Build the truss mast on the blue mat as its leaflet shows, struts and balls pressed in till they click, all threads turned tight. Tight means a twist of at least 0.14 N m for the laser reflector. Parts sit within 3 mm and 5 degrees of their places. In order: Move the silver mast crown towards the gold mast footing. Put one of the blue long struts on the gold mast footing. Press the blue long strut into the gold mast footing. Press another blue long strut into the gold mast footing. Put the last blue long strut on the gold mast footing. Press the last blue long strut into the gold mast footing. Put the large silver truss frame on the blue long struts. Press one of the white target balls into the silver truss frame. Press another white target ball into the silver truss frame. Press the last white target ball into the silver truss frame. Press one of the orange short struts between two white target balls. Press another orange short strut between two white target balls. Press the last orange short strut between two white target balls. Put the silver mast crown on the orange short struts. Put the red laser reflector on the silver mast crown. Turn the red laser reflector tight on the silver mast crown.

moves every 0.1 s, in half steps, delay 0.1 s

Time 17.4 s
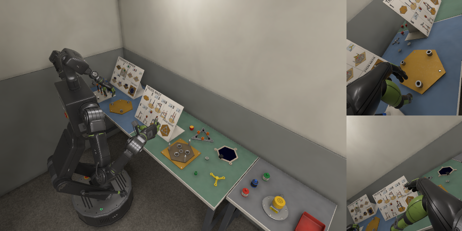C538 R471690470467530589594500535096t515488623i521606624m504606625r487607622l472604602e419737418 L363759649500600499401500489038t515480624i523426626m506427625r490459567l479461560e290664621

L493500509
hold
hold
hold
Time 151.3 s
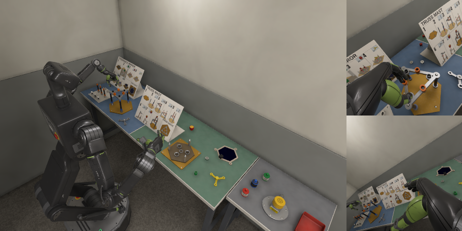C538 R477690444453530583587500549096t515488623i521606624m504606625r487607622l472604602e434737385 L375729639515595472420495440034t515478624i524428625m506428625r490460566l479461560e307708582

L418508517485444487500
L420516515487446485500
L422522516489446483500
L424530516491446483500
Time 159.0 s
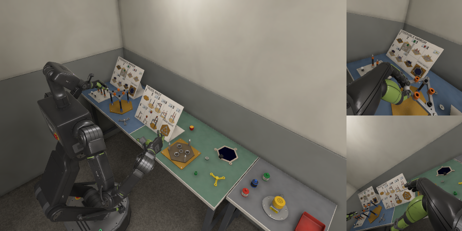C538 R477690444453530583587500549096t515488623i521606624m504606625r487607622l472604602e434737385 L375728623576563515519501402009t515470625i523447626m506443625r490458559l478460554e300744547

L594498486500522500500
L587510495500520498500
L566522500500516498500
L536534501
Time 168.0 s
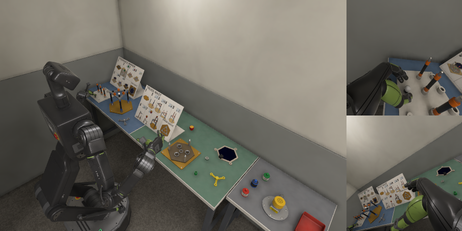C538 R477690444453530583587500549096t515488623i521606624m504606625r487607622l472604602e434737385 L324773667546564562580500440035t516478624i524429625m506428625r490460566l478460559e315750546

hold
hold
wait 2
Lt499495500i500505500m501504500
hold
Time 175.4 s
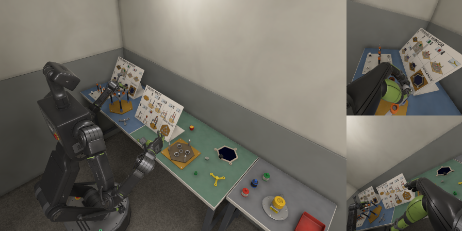C538 R477690444453530583587500549096t515488623i521606624m504606625r487607622l472604602e434737385 L403738643553566553573496431007t516465624i523446625m507440625r490458556l478459551e349745553

hold
Lt501483495i498509497m499509497
hold
hold
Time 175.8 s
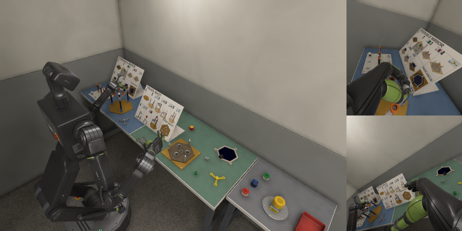C538 R477690444453530583587500549096t515488623i521606624m504606625r487607622l472604602e434737385 L403738643554566553573496431007t517465624i524446625m506440625r490457556l478459551e349745553

L498516502
L498508502
L500498502
L500490500
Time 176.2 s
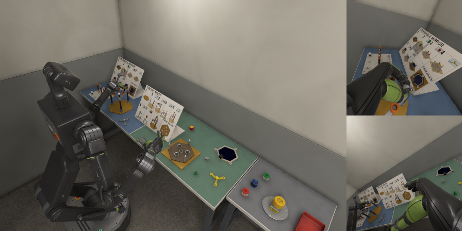C538 R477690444453530583587500549096t515488623i521606624m504606625r487607622l472604602e434737385 L403738643553567552573496431007t517465624i524446626m506440626r490457556l478459551e350744553

hold
L498492500t501489496i499505498m500507497
hold
hold
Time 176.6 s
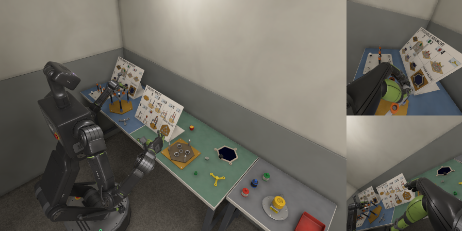C538 R477690444453530583587500549096t515488623i521606624m504606625r487607622l472604602e434737385 L403737643553568552573496432007t516465624i524446625m506440626r490457556l478459551e351744553

L498500500t501490497i499504498m500506497
L498502500t500497499i500501499m500502499
L498502500t500501500i500499500m500499500
Lt500503500i500497500m500497500
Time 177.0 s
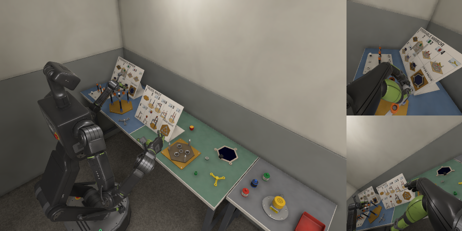C538 R477690444453530583587500549096t515488623i521606624m504606625r487607622l472604602e434737385 L403738643553567552573496431009t516466624i524445625m506439626r490457556l478459551e350744553

Lt500505500i500495500m500495500
Lt500513500i500483500m500487499r500502504l500500503
Lt500510500i500485500m500490499r500501503l500501503
L498500500t499506500i500490500m500495500r500502507l501502506
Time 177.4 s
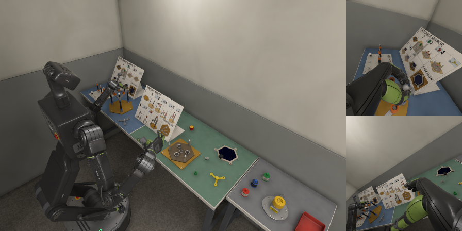C538 R477690444453530583587500549096t515488623i521606624m504606625r487607622l472604602e434737385 L403738643553567552573496431028t516475624i524434625m506430625r490458558l478459553e350744553

Lr500501504
L489488491r500500504l500500503
L476472480m500501500r500500502l500500502e486504503
L458466478500498500500r500500502l500500502
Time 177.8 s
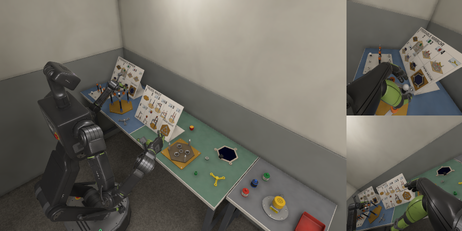C538 R477690444453530583587501549096t515488623i521606624m504606625r487607622l472604602e434737385 L401735641553567552573496432035t515478624i524428625m506428626r490459564l478460558e349745553

L445472485500496500500
L427488504500492500500r500500501
L414504523502488500500r500501501
L407516534502486500500e448508500
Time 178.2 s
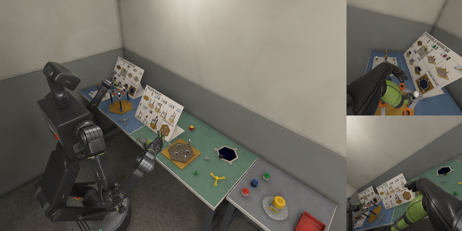C538 R477690444453530583587500549096t515488623i521606624m504606625r487607622l472604602e434737385 L386732641549567555577497436035t515478624i524428625m506428626r490459565l478461559e342747553

L407522534502484500500e448506500
L407528534502482500500
L411536533502484500500
L413542531502484500500
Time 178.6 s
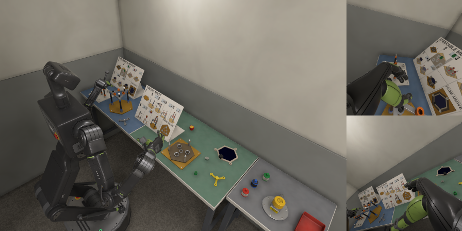C538 R477690444453530583587500549096t515488623i521606624m504606625r487607622l472604602e434737385 L367738649543566561583497445035t515478624i524428625m506428626r490460566l478461559e332748552

L413544531502484500500e457508488
L413544531502484500500e459504491
L413544531502484500500e465502491
L415544531504484502500e471500492
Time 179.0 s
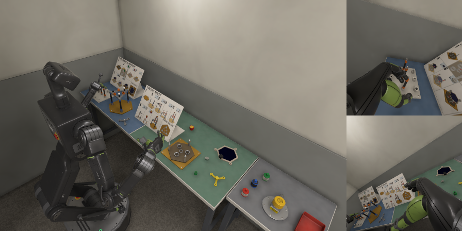C538 R477690444453530583587500549096t515488623i521606624m504606625r487607622l472604602e434737385 L350747655536565566588498453035t515478624i524428625m506428626r490460566l478461559e323749550

L415544531504484502500e472500496
L415544531502484500500e476498500
L415544529502484500500e480496502
L417544529502484502500e481494506
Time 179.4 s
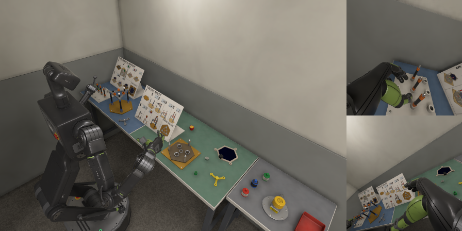C538 R477690444453530583587500549096t515488623i521606624m504606625r487607622l472604602e434737385 L332756662528564571593499464035t515478624i524428625m506428626r490460566l478461559e318749549

L419542529502484502500e483490511
L428538526502486500500
L442530521502488500500
L465518513
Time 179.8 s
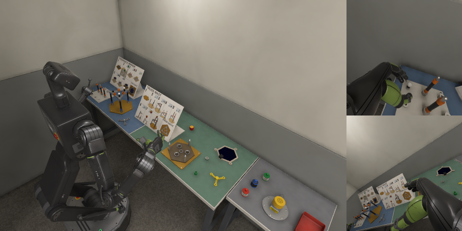C538 R477690444453530583587500549096t515488623i521606624m504606625r487607622l472604602e434737385 L315765668520563575596500474035t515478624i524428625m506428626r490460566l478461559e315747551

L486504505
hold
hold
hold
